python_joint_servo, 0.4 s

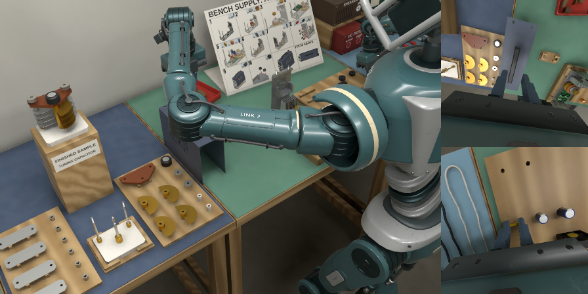R joints 75 62 -91 93 -90 89 31, 411 -355 25, -26 0 -97, 0 100 0, 18. L joints 100 54 -85 86 95 -103 32, 502 330 242, 0 0 -100, 0 -100 0, 30. Torso joints 443. Base. Camera -458 839 1001, 63 -40 -67, -57 -82 -4
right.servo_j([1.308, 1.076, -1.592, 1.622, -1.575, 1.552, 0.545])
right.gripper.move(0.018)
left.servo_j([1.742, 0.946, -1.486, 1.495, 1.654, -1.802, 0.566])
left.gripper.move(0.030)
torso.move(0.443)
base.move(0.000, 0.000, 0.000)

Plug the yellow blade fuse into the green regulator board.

right.servo_j([1.324, 1.085, -1.582, 1.633, -1.566, 1.576, 0.548])
right.gripper.move(0.000)
